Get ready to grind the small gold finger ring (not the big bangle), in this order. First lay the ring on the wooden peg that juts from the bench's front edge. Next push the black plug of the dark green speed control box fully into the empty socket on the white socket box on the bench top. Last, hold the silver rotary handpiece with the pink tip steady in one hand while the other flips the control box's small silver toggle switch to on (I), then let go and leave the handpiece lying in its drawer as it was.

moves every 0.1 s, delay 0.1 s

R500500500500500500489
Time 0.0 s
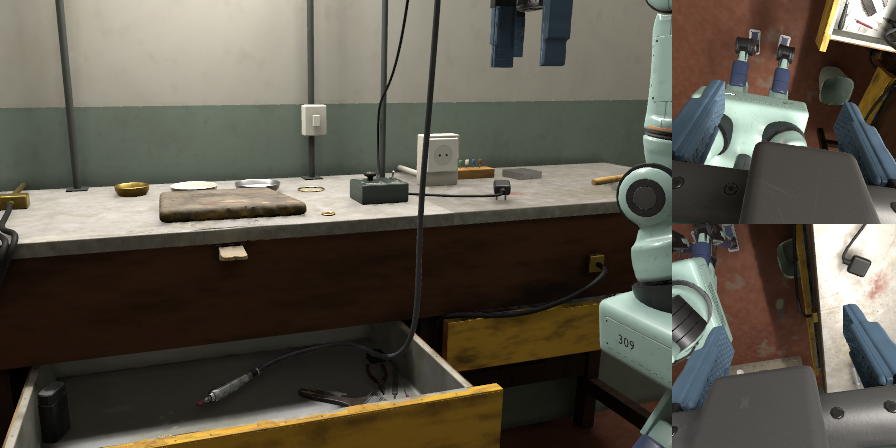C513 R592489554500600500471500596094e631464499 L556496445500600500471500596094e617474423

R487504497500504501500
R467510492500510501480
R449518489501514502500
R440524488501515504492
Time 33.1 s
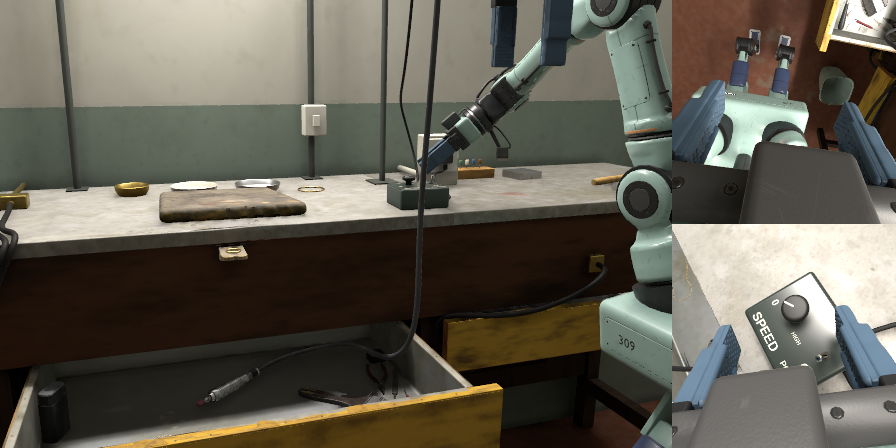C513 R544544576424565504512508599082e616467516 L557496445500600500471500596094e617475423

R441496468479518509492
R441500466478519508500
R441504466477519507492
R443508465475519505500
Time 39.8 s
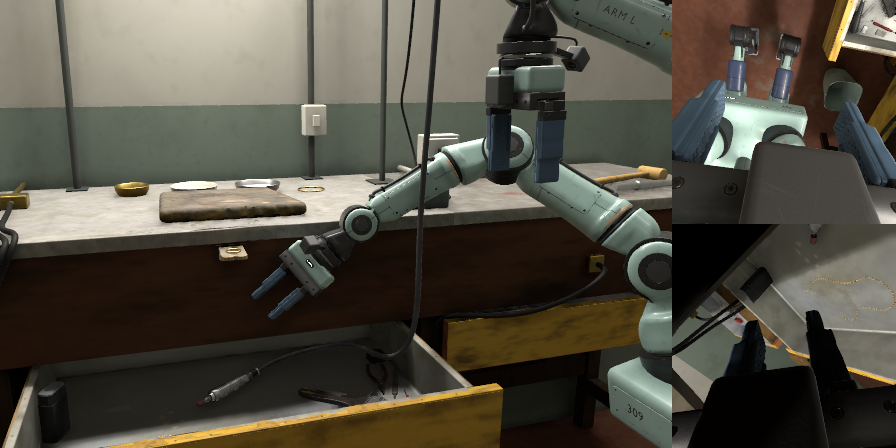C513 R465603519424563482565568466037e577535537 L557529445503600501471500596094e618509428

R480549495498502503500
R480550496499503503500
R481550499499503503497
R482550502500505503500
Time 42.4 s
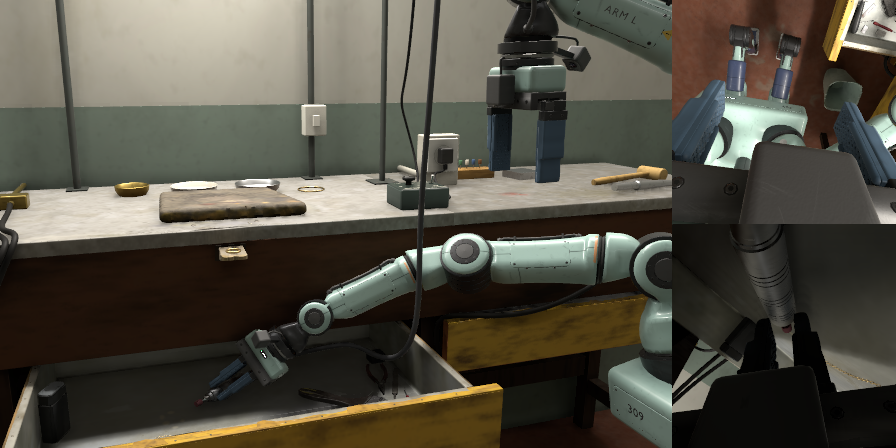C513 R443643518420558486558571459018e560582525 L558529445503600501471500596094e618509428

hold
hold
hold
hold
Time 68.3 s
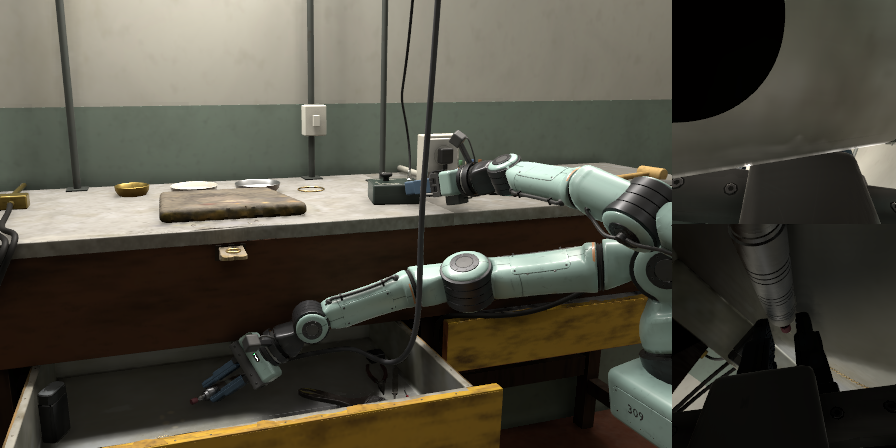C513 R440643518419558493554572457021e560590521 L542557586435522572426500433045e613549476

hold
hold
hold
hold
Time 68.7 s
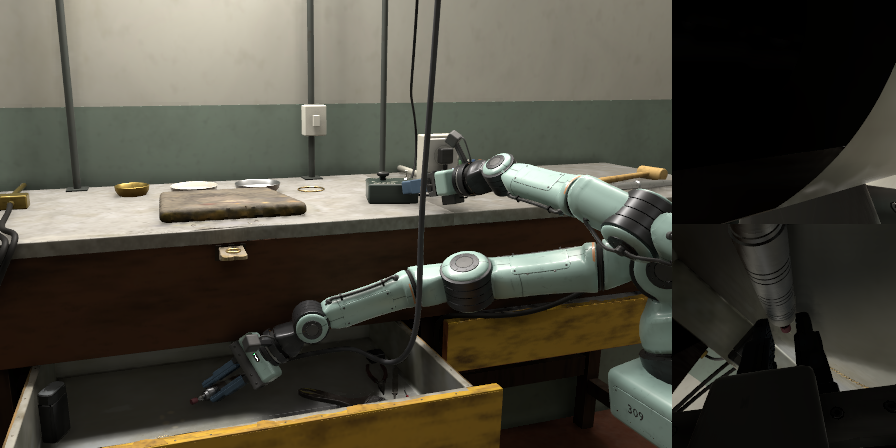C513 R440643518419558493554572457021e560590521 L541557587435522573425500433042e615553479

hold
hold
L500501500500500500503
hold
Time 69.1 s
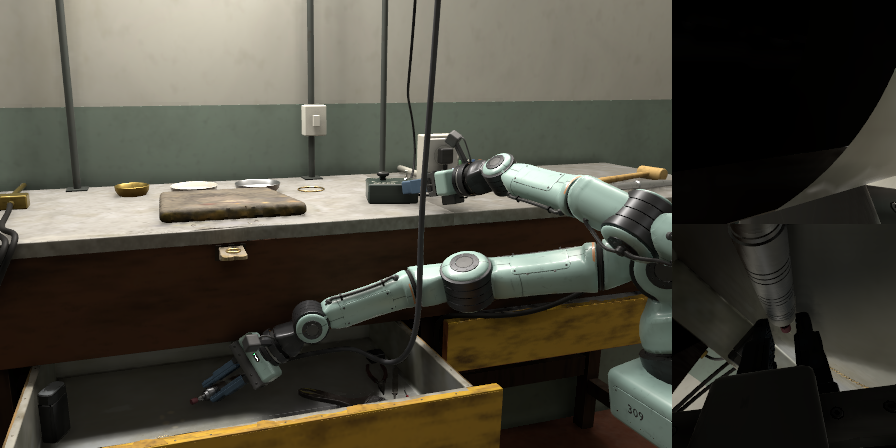C513 R440643518419558493554572457021e560590521 L541557587435522573425500433042e615554479

hold
hold
R503503497 L504499496500500500503
R506503495 L509497491
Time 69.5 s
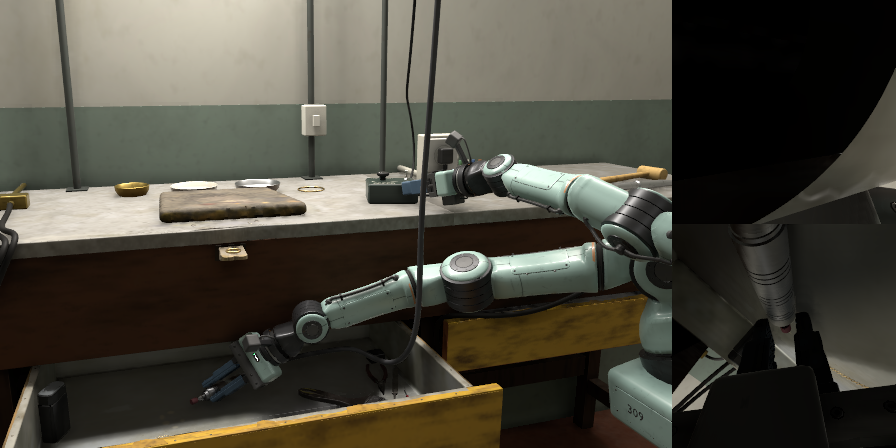C513 R440643518419558493554572457021e560590521 L541557587435522573425500433045e614553478

R507502495 L514492484e496454473
R506500496500500499508 L517487479
R504498499 L518483477
R504497499 L518480477
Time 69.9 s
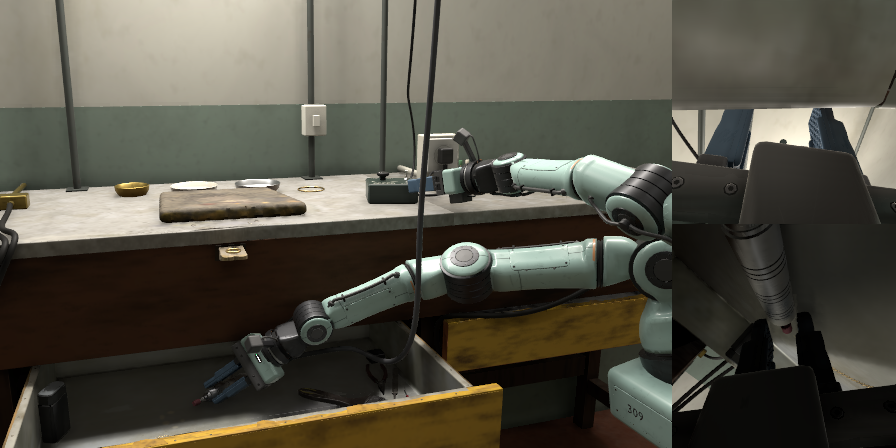C513 R441643517418558493554572457028e560586524 L545555583435522573425500434048e613541471

R507494498500499498500 L518478479
R511489499500497498510 L518476481
R518484501501496497500e508469525 L518475482
R524478504501495497500 L516475483
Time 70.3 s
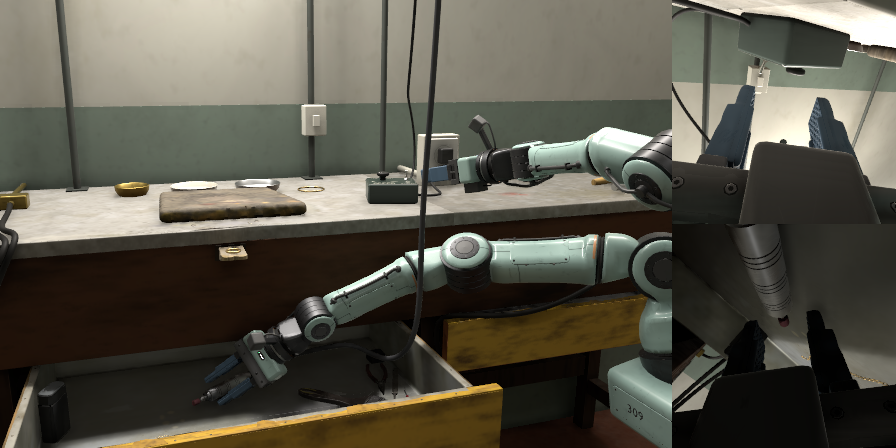C513 R443642516420559493556571457039e560581527 L551548575435522573425500433048e614529462

R529475506501495497500 L511482488
R529475506501495497500 L506490494
R522483505
R512491502
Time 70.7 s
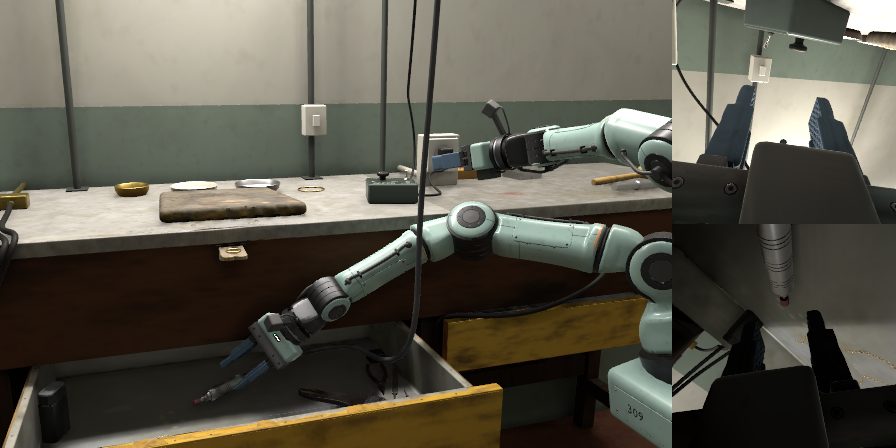C513 R451634518422561489560570461039e565567536 L555541571435522573425500433048e616523457

R504497500500499499500
hold
hold
hold
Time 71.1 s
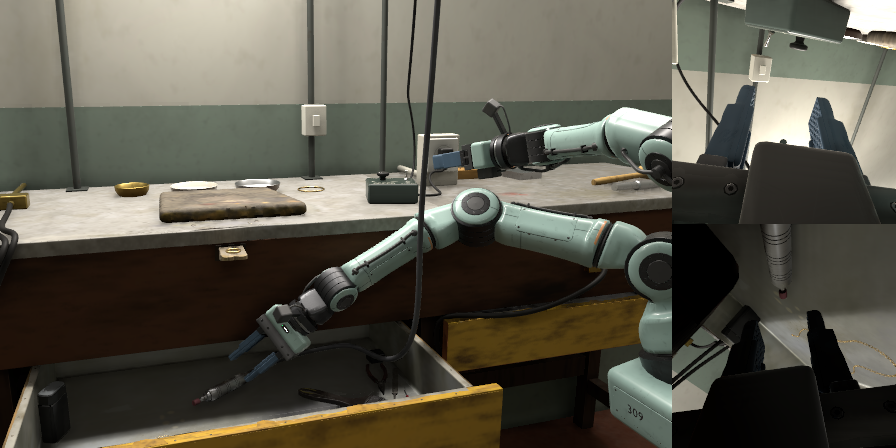C513 R454631518423563488562569463039e566564538 L555541571435522573425500433048e616523457

hold
hold
hold
hold
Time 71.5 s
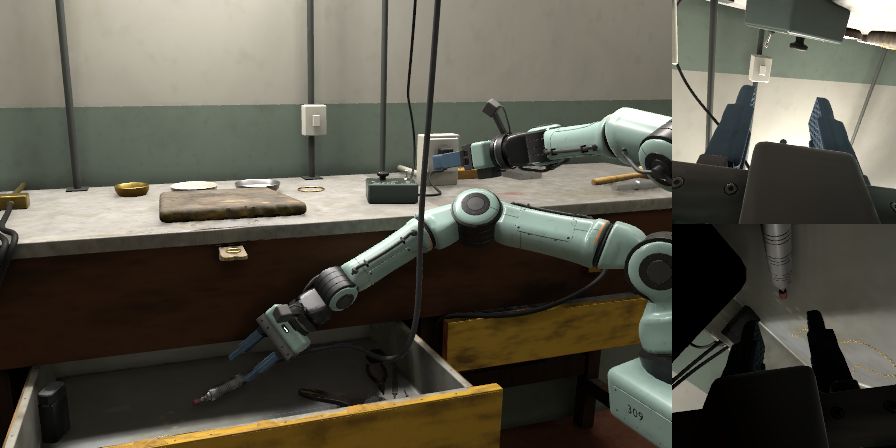C513 R454631518423563488562569463039e566564538 L555541571435522573425500433048e616523457

hold
hold
hold
hold
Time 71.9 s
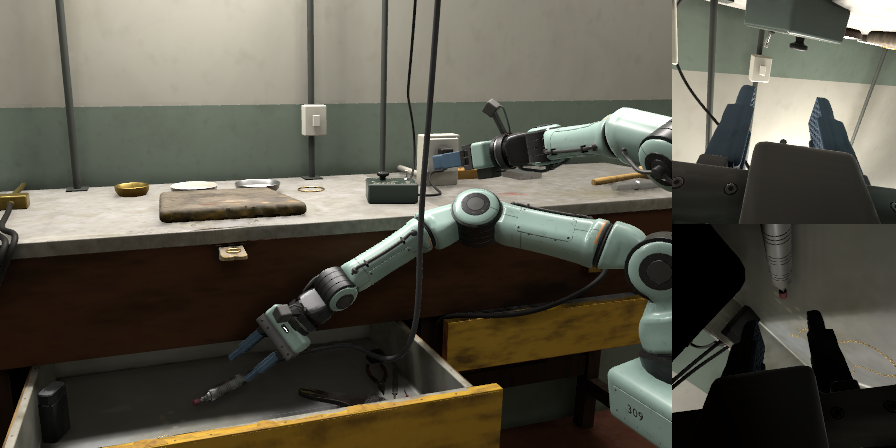C513 R454631518423563488562569463039e566564538 L555541571435522573425500433048e616523457

done
